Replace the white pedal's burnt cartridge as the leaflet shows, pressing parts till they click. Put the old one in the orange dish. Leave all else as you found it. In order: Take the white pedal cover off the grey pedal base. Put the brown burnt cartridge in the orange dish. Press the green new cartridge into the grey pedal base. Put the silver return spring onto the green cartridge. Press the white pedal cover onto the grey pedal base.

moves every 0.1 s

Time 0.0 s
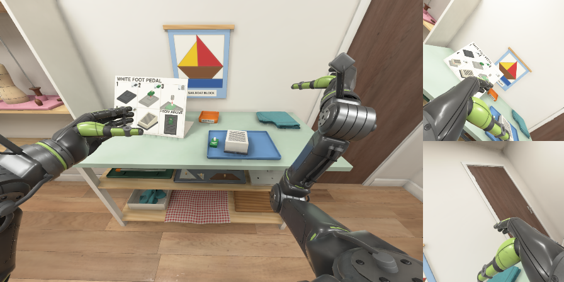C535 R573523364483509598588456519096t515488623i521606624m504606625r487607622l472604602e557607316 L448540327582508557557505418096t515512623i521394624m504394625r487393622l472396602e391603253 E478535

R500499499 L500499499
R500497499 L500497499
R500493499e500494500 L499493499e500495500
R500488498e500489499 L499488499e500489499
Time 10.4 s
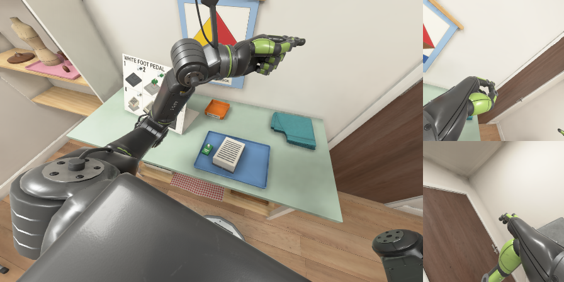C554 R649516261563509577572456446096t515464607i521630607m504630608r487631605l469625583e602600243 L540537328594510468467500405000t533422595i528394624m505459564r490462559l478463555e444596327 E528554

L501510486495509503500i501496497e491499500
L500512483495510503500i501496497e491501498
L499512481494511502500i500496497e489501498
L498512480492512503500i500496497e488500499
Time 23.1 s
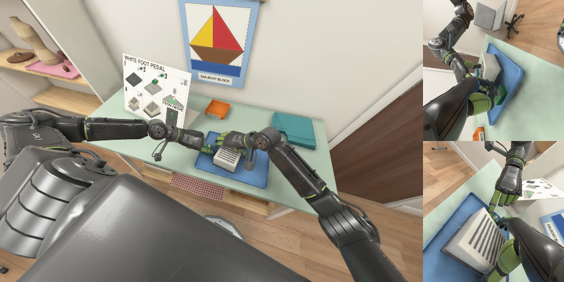C554 R520641335504598519411495546096t516477617i521616618m504616620r487616616l472614595e581607257 L484639343529582549409509540000t533422595i528394624m505459564r490462559l478463555e386570304 E528554

Rt500517506i500490504m500494502
R500499499t500501500i500501500m500501500
Rt500495497m500502499
hold
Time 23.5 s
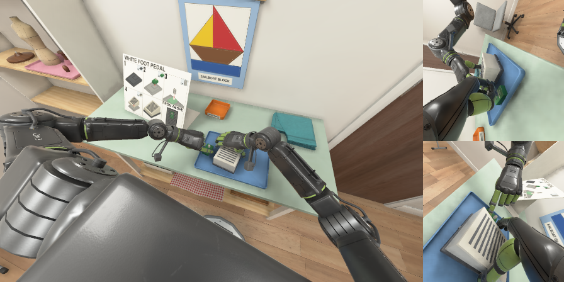C554 R520641335504598519411495546096t515482619i521614620m504615620r487616616l472614595e581607257 L484639343529582549409509540000t533422595i528394624m505459564r490462559l478463555e386570304 E528554

Rt500496499
L501499498
hold
hold
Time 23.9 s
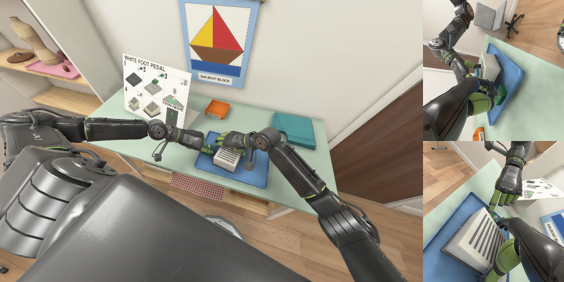C554 R520641335504598519411495546096t515478618i521615619m504616620r487616616l472614595e581607257 L484639343529582549409509540000t533422595i528394624m505459564r490462559l478463555e386570304 E528554

Rt500505503i500493504m500495503r500495503l500495504
hold
Rt500507504i500492504m500495503r500495503l500496503 L501498499
Rt500507503i500493503m500495503r500495503l500493505
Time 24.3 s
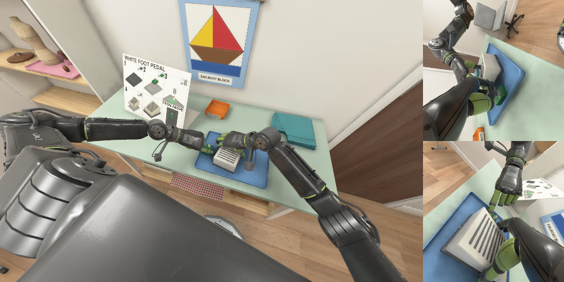C554 R520641335505598519411495546096t515483621i521608623m504610623r488611619l472608599e581607257 L484639343529582549409509540000t533422595i528394624m505459564r490462559l478463555e386570304 E528554

Rt500505502m500495503r500495503l500493504
Rt500503501i501500500m500495502r500495502
Rm500495501r500495501
Rm500495500r500495500l500501500
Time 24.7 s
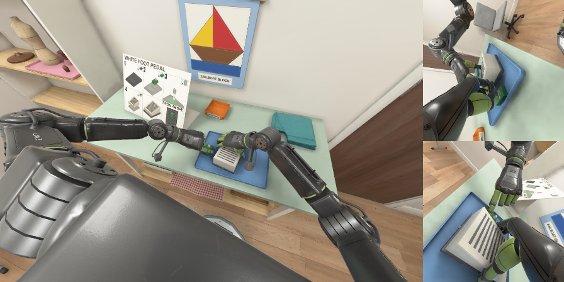C554 R520641335504598519411495546096t515484622i522608623m504605626r488605622l472602603e581607257 L484639343529582549409509540000t533422595i528394624m505459564r490462559l478463555e386570304 E528554

Rm500496500r500496500
Ri499500500m500496500r500496500l500504497
Rm500495500r500496500
Rr500496500
Rt500511503i500495502m500499500r500499500l500498501
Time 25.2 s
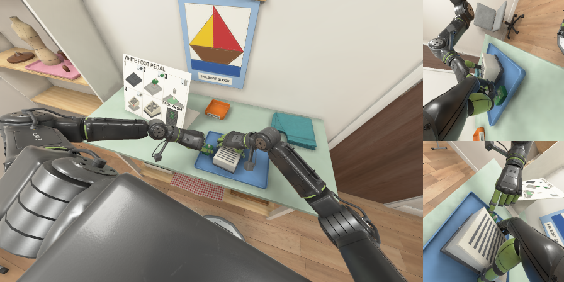C554 R520641335504598519411495546096t515484621i521608623m504599625r488599622l473604602e581607257 L484639343529582549409509540000t533422595i528394624m505459564r490462559l478463555e386570304 E528554

Rt501528506i500487504m500495501r500497500
Rt501544504i500479504m500490500r500495501l499497502
Rt502545503i500477505m500488500r500493501l499497502
Rm500486500r500492501
hold
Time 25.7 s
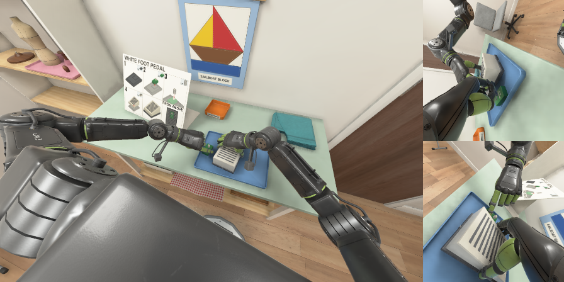C554 R520641335505598519411495545096t515491624i521605624m504600626r487600621l472597606e581607257 L484639343529582549409509540000t533422595i528394624m505459564r490462559l478463555e386570304 E528554

Rt501540502
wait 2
L506500499
L511502500
L511504500
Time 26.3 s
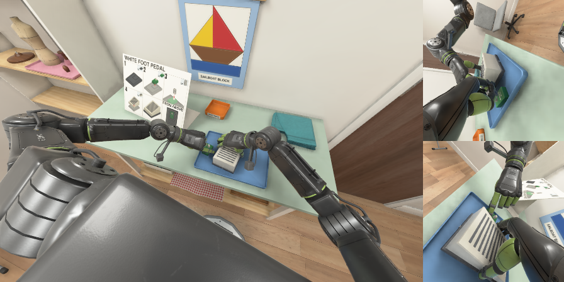C554 R520641335504598519411495545096t515491624i521605624m504600626r487600621l472597606e581607257 L487640344529582549409509540000t533422595i528394624m505459564r490462559l478463555e387572305 E528554

L509506499
L505509499e505506504
L501510499
L499511500i501497497
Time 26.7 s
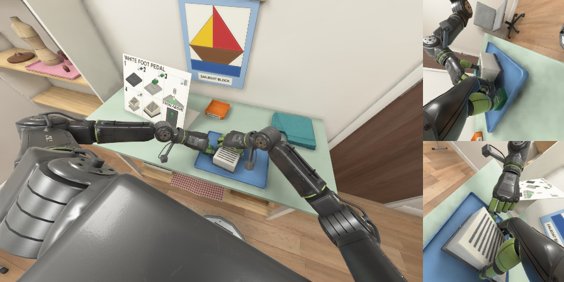C554 R520641335505598519411495545096t515491624i521605624m504600626r487600621l472597606e581607257 L489643344530582549409509540000t533422595i527393624m505459564r490462559l478463555e389575306 E528554

R500500499 L499513500i502497497
R499497499 L499513500
R499494500 Li504499498
R499491500 Li507501499
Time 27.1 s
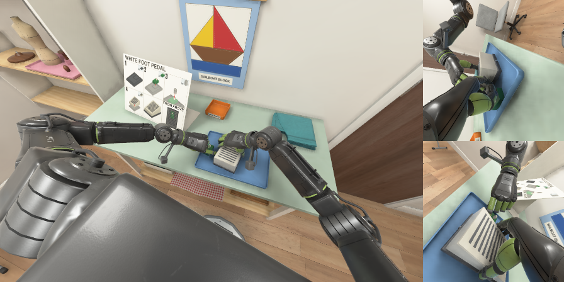C554 R521641335505598519411496546096t514491623i520605624m504600626r487600622l472597606e582607258 L489644344532581548409512540000t533422595i523389620m505459564r490462559l478463555e390576306 E528554

R498488499 Li508501500
R497486499 Li509502500
R497487499 Li507498500
R497489500t501539502i500482503m500485499r501503500 L498507500i508500500
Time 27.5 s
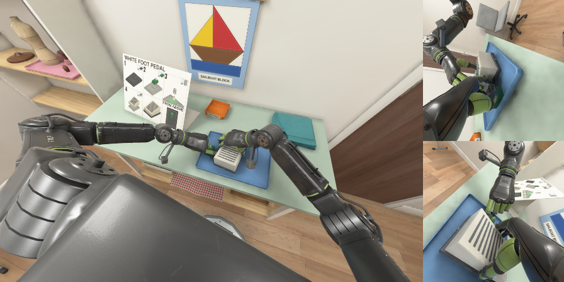C554 R521638335505598518411496546095t513491624i521602625m505600626r487595622l472597606e582606258 L490644344532581548409512540000t533422595i524386618m505459564r490462559l478463555e390576306 E528554

R497493500 L498507500502500504500i510502501
Li509502501
Rt503539502i499485503r500496500 Li509503502
L498507499i509505502
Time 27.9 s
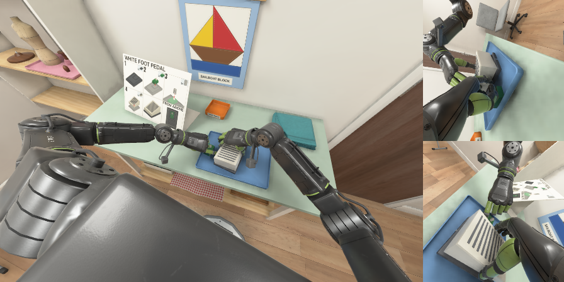C554 R520637335505598519411496546094t513491624i521600626m504599626r488597622l472597606e582606259 L490644344532581549409512540000t533422595i525385619m505459564r490462559l478463555e390576306 E528554

L498501499i510506502
Rt504539502r499505499 L497495499i510508503
R500499500501501502500 L495489497i510508503
R501501498501501503500t505542501i499476503m500483499r500495500l500499500 L492485493i506507502
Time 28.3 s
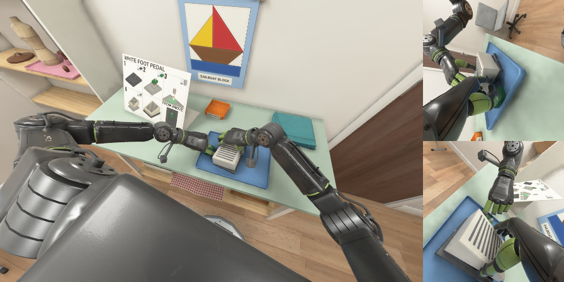C555 R520636335504598519411494546090t515495625i521603625m504597626r487598621l472597606e582606258 L488642343531582549409510540000t533422595i535393622m505459564r490462559l478463555e388574306 E528554

R502501497501501504500r500494501 L490482490i496499500
R503501497501501504500t503540500r500494501l500501500 L488484487500501501500i495496499
R504501497501501503500t502540500r500495500l500498501 L490486487i494496499
R503501497501501503500 L493489490i497498499
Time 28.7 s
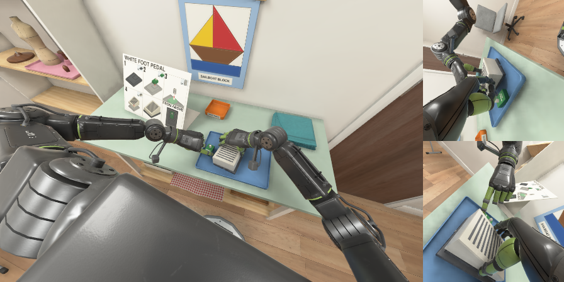C554 R521637335499598521412489547090t516496625i520603625m503597626r487590622l472596606e583608255 L484635339530582549409509541000t533422595i531391622m505459564r490462559l478463555e385565303 E528554

R503502497500501504500r500501499l500501500 L496493494
R503502498500501504500r500505500l500499500
hold
hold
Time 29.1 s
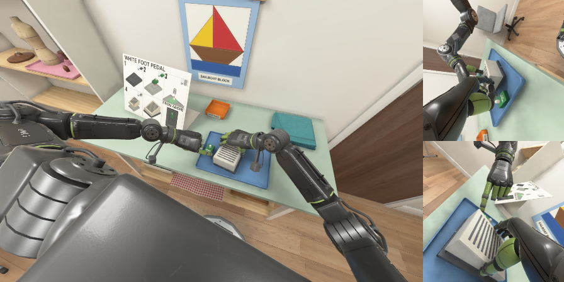C554 R521637335494598521414484548090t515496625i520603625m503598626r487593622l472594607e584609253 L483634338530582549409509541000t533422595i529391621m505459564r490462559l478463555e384562303 E528554

Rt502539500r500495500
hold
Rt501520502i500487503m501490500r500499500
Rt501500500i500499500m499500500r500504500
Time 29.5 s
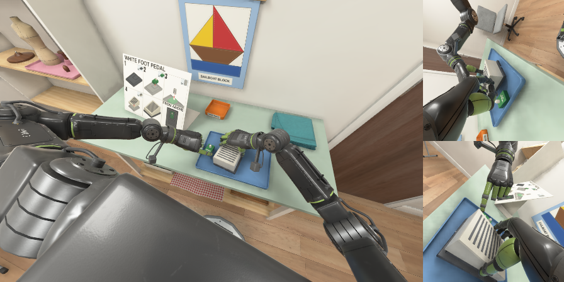C554 R521637335495598521414485548090t515496625i520603625m503598626r488590622l472594607e584609253 L483634338530582549409509541000t533422595i529391621m505459564r490462559l478463555e384563303 E528554

Rt500498500i500502500m500502500r500507500l500501500
Rt500496499i500503499m500504500r500507500l500503499
Rt500492497i500509495m500513497r500517498l500510495
Rt501487494i501509494m501516495r500516497l501515492
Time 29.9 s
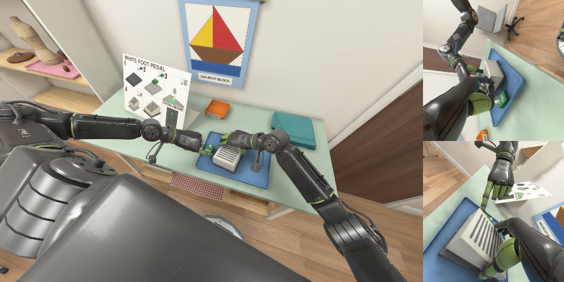C554 R521638334494598521414485548096t515489623i520609623m503607624r487605621l472601604e584609253 L483634338530582549409509541000t533422595i529391621m505459564r490462559l478463555e384563302 E528554

Rt500491496r500512497l500511494
Rt500496498i501501499m501503499r500505498l500507496
Ri500498501
Rm500498501
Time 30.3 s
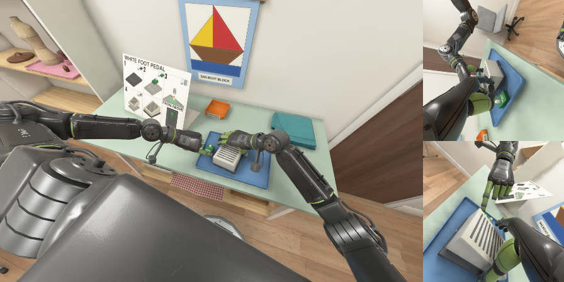C554 R521638334494598521414485548096t515482620i521612620m504613622r487613619l472609599e584609253 L483634338530582549409509541000t533422595i529391621m505459564r490462559l478463555e384563302 E528554

hold
Rm500499500
R500499498500500499500
R498500498500500498500l499501499
R497501498500499497500
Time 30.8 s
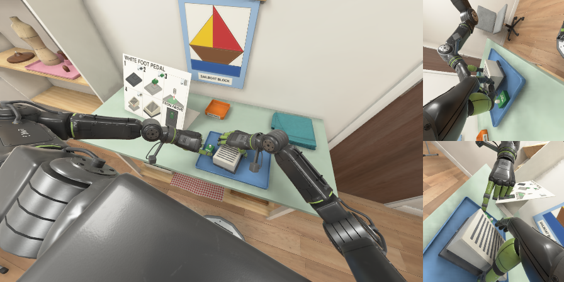C554 R521638334496598521413486548096t515483620i521612621m504612622r487613619l472608599e584609253 L483634338530582549409509541000t533422595i529391621m505459564r490462559l478463555e384563302 E528554

R497501497499499496500
R497501497499500496500
R497502497499500496500l500502498
R497502498499500496500
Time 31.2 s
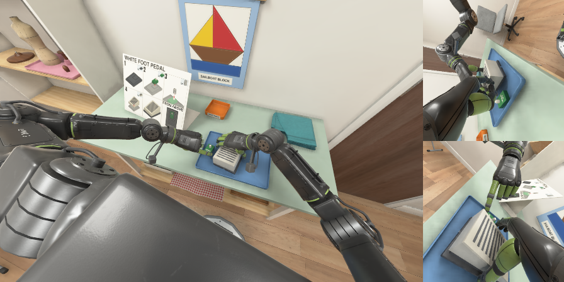C554 R520640333502598519412493548096t515483620i521612621m504612622r487613619l473607601e583608255 L483634338530582549409509541000t533422595i529391621m505459564r490462559l478463555e384563302 E528554

R497501498499500496500
R497501497499500496500l499502498
R497501497499500496500
hold
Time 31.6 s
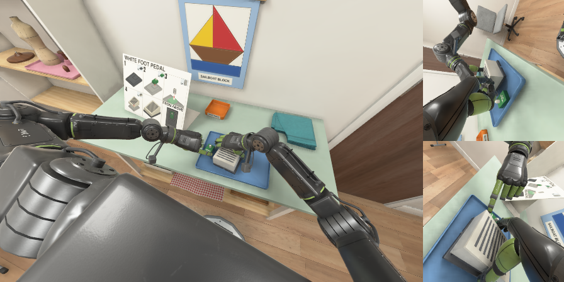C554 R519641333508598518412498548096t515483620i521612621m504612622r487613619l473606601e581608257 L483634338530582549409509541000t533422595i529391621m505459564r490462559l478463555e384563302 E528554

hold
Rl500502498
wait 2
R500500499499500498500t500504503i500497503m500495503r500494503l499495503
R500500499498500497500
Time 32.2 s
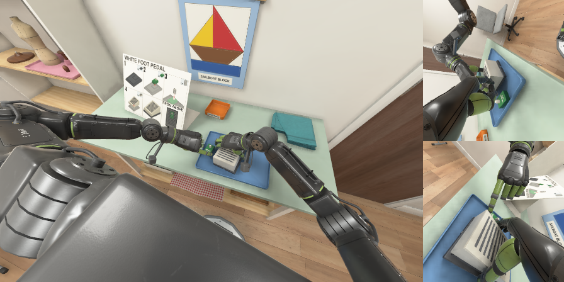C554 R519641333509598517412500548096t515483621i521611621m504611623r487611619l473603603e580607258 L483634338530582549409509541000t533422595i529391621m505459564r490462559l478463555e384563302 E528554

R500500499498499497500t500505502i500494503m500495502r500495502l499495503
Rt500501500i500498501m500494501r500495501l500495502
R501500499500500498500m500495500r500494500l500496502
Rm500495500r500495500
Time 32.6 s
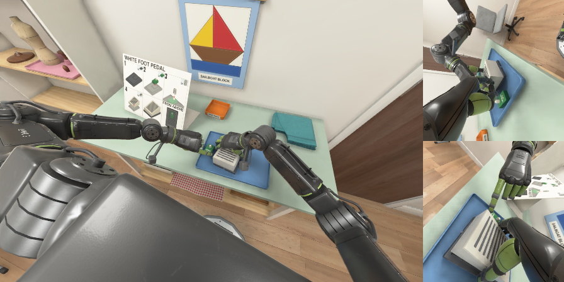C554 R519641333512598515412504547096t515485622i521611622m504603625r487602622l472595607e580606259 L483634338530582549409509541000t533422595i529391621m505459564r490462559l478463555e384563302 E528554

Rm500495500r500495500l500493503
R501499499m500495500r500495500l500497501
R501495499m500499500r500495500l500496501
R501491499500500500500t500515504i500489504m500497501r500498500l500508497
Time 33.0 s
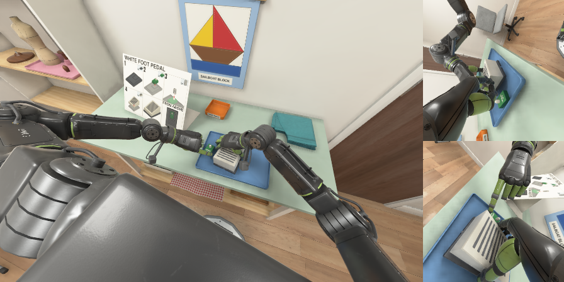C554 R519640333513598515412504547096t516485622i521609623m504599625r487598621l473588609e580606259 L483634338530582549409509541000t533422595i529391621m505459564r490462559l478463555e384563302 E528554

R500488499t500532504i500481505m500492500r500498501
R500489499t500545502i499476505m500488500r500497501
R500493499m500487500r500492501
Rt500545502i499474504m500480499l500497501
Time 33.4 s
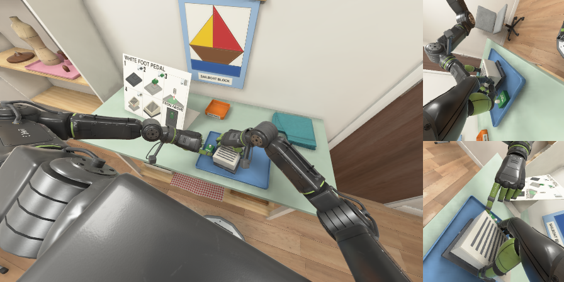C554 R519637333513598515412504547096t516492623i520605624m504600625r487600621l473597606e580605260 L483634338530582549409509541000t533422595i529391621m505459564r490462559l478463555e384563302 E528554

hold
Ri500475504
R500497499
R501493498499500502500
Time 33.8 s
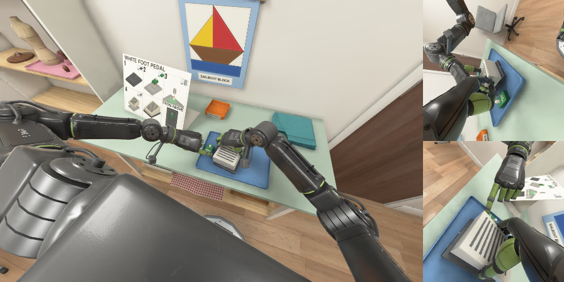C554 R519636333512598515412504547096t516491624i520603625m503599625r487599621l474590609e580605260 L483634338530582549409509541000t533422595i529391621m505459564r490462559l478463555e384563302 E528554

R502487498498499503500t499546502i500477504r501491501
R504482498497499505500
R505479499496499506500
R505482498497499505500
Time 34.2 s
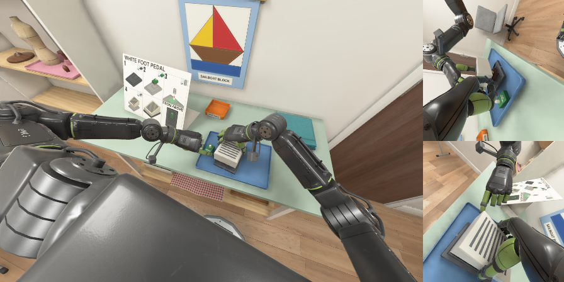C554 R520629333504599510411499546096t516491624i521603625m503599625r487599621l474590609e582603261 L483634338530582549409509541000t533422595i529391621m505459564r490462559l478463555e384563302 E528554

R503486498498499503500t498545502m501480499
R502492499499499502500
hold
hold
R500499498
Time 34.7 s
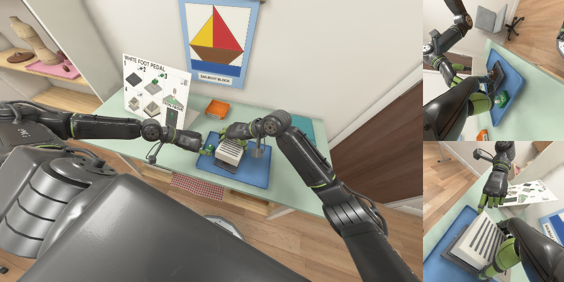C554 R520626332502600509411498545096t515490624i521603625m504599626r487599621l474590609e583601262 L483634338530582549409509541000t533422595i529391621m505459564r490462559l478463555e384562302 E528554

R502499498
R509498497502500498500
R519496496505501497500 L502498498
R533495495508501496500t497545502i500478504m501480499 L507496494501500500500
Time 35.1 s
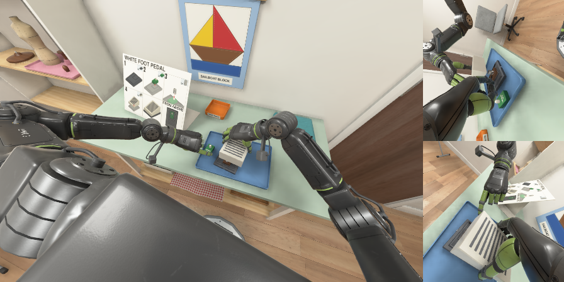C555 R524626332504599512411498545096t515490624i521603625m504599626r487599621l474590609e586601260 L483634338530582549409509541000t533422595i529391621m505459564r490462559l478463555e384563302 E528554

R544494494511500494500 L515494489501501501500
R549493493513500493500 L524491483502502502500
R551493493513501492500 L532487480503501502500
R553494493513501492500 L537486478503501502500
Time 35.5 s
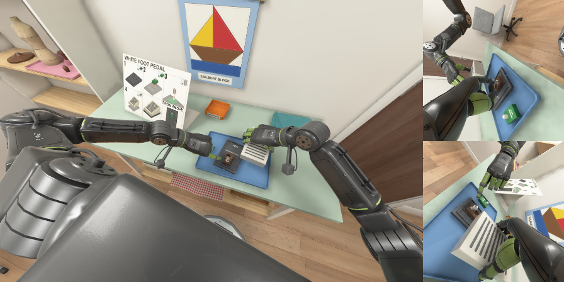C554 R548623330516593532411499546096t514490623i521603625m504599626r487600621l473591609e598600248 L494630331529581551410505543000t533422595i529391621m505459564r490462559l478463555e387570305 E528554

R552494493513500492500 L540486478503501502500
R550494493512500492500 L541489485504501502500
R545495494511501493500 L538493494503501501500
R534496495509501495500t500545502i499479504 L530497498502501501500
